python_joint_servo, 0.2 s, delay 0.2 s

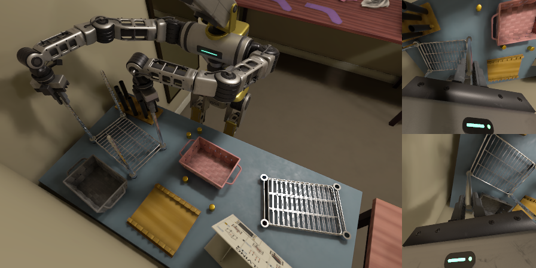R joints 111 42 -114 40 107 -96 147, 555 -447 312, 0 0 -100, -48 88 0, 17. L joints 104 -5 -86 71 102 -97 -131, 415 -102 313, 1 -1 -100, 48 88 0, 16. Torso joints 455. Base. Camera 832 372 986, -49 -29 -82, -48 88 -2
right.servo_j([1.937, 0.730, -1.987, 0.698, 1.869, -1.673, 2.565])
right.gripper.move(0.017)
left.servo_j([1.815, -0.094, -1.496, 1.242, 1.781, -1.689, -2.280])
left.gripper.move(0.016)
torso.move(0.455)
base.move(0.000, 0.000, 0.000)

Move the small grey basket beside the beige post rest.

right.servo_j([1.940, 0.727, -1.986, 0.694, 1.868, -1.677, 2.568])
right.gripper.move(0.032)
left.servo_j([1.818, -0.094, -1.493, 1.242, 1.783, -1.693, -2.289])
left.gripper.move(0.032)
